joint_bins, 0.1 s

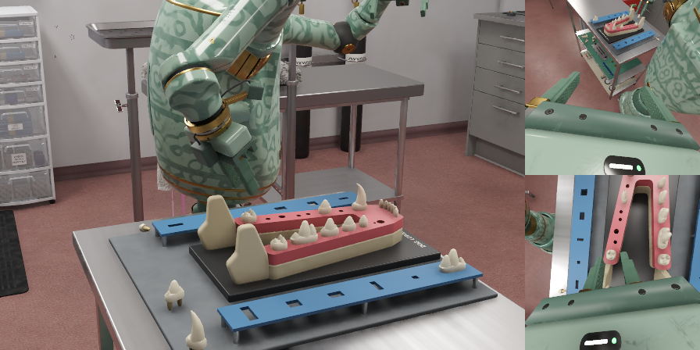R joints -24 140 -99 110 23 96 149, 106 -558 140, 35 35 -86, 68 -73 -2, 30. L joints 78 38 -27 102 -99 118 -77, 433 134 342, -18 -82 -54, -96 26 -8, 110. Torso joints 288. Base. Camera 183 -1660 531, -4 95 -32, 100 4 1

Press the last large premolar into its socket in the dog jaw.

131 127 131 118 116 127 120 69 128 128 128 128 128 128 128 255 128 128 128 128
